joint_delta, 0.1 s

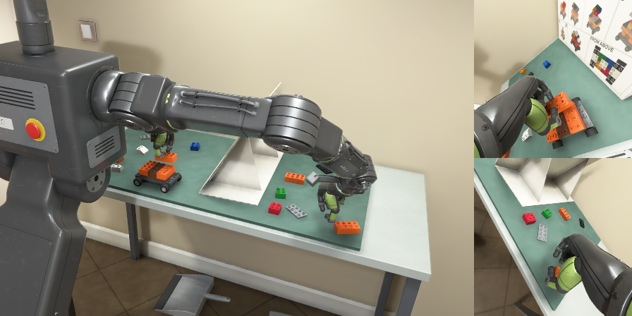R joints 48 97 -86 76 154 -42 -89, 319 -598 66, 0 0 -100, 87 50 -1, 11, tips 17 29 106, 17 66 108, 6 43 74, -10 40 66, -22 39 60. L joints 42 3 -70 110 6 -110 75, 389 -66 105, -1 0 -100, -100 -5 1, 8, tips 17 -31 107, 18 -63 108, 6 -44 65, -10 -42 58, -22 -41 53. Torso joints 459. Base. Camera -619 -677 693, 84 30 -45, 36 -93 4

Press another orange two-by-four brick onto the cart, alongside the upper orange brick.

R501466494411526473483501t500500500m500500500r500500500l500500500 L497485487494495503497492t500496498i501504498m500500500r500500500l501501501 B500500500
